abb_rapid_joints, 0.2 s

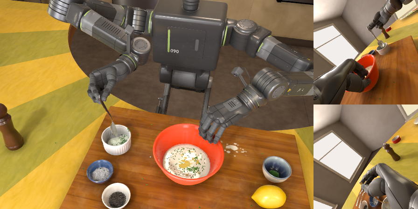R joints 129 34 -116 123 -148 95 19, 568 -155 237, 95 30 -13, 29 -95 -8, 0, tips 15 41 124, 24 53 125, 5 52 125, -10 43 56, -22 42 51. L joints 84 57 -64 108 92 -49 -2, 525 138 122, 23 -29 -93, -58 73 -37, 0, tips 18 -43 124, 23 -56 126, 5 -51 124, -12 -48 121, -27 -49 109. Torso joints 241. Camera 1064 116 720, -71 -17 -68, -24 97 1
T_ROB_R: MoveAbsJ [128.9,34.2,-116.3,122.6,-148.0,94.9,19.1], vmax, fine, tool0;
T_ROB_R: g_MoveTo 0.0;
T_ROB_R: Set_thumb [15.4,41.2,124.1];
T_ROB_R: Set_index [23.6,52.9,124.7];
T_ROB_R: Set_middle [5.4,51.8,124.9];
T_ROB_R: Set_ring [-10.4,43.4,55.6];
T_ROB_R: Set_little [-22.0,41.5,50.7];
T_ROB_L: MoveAbsJ [84.3,56.6,-63.7,107.8,91.6,-49.3,-2.4], vmax, fine, tool0;
T_ROB_L: g_MoveTo 0.0;
T_ROB_L: Set_thumb [17.7,-42.5,123.5];
T_ROB_L: Set_index [22.9,-56.5,126.1];
T_ROB_L: Set_middle [4.7,-51.0,124.3];
T_ROB_L: Set_ring [-12.3,-48.0,121.2];
T_ROB_L: Set_little [-26.9,-49.0,109.0];
Set_torso [241.3];

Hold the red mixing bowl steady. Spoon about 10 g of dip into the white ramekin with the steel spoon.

T_ROB_R: Set_thumb [20.5,78.8,102.3];
T_ROB_R: Set_index [19.6,34.9,115.7];
T_ROB_R: Set_middle [4.8,32.9,112.9];
T_ROB_R: Set_ring [-10.7,43.7,55.4];
T_ROB_R: Set_little [-21.5,41.5,50.7];
T_ROB_L: MoveAbsJ [84.3,56.6,-63.7,107.9,91.6,-49.3,-2.2], vmax, fine, tool0;
T_ROB_L: g_MoveTo 0.4;
T_ROB_L: Set_thumb [10.7,-66.5,111.5];
T_ROB_L: Set_index [19.9,-40.5,120.1];
T_ROB_L: Set_middle [4.7,-46.0,122.3];
T_ROB_L: Set_ring [-11.4,-43.9,119.4];
T_ROB_L: Set_little [-26.1,-47.8,108.1];
